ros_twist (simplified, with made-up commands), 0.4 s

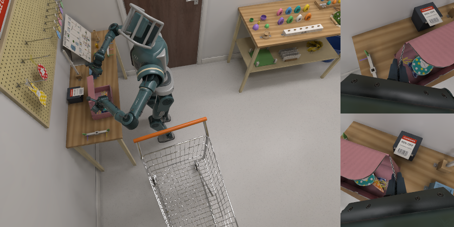R 522 -98 975, 55 27 -79, 57 -81 12, 2. L 509 203 973, 55 -24 -80, -54 -83 -13, 2. Base. Camera 39 1155 2412, -5 -49 -87, -98 18 -4

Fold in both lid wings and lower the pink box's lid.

right_twist: {linear: {x: -0.068, y: 0.047, z: -0.038}, angular: {x: 0.38, y: -0.47, z: -1.06}}
right_gripper: {position: 0.000}
left_twist: {linear: {x: -0.062, y: -0.048, z: -0.037}, angular: {x: -0.37, y: -0.49, z: 1.08}}
left_gripper: {position: 0.000}
cmd_vel: {linear: {x: 0.000, y: 0.000}, angular: {z: 0.000}}
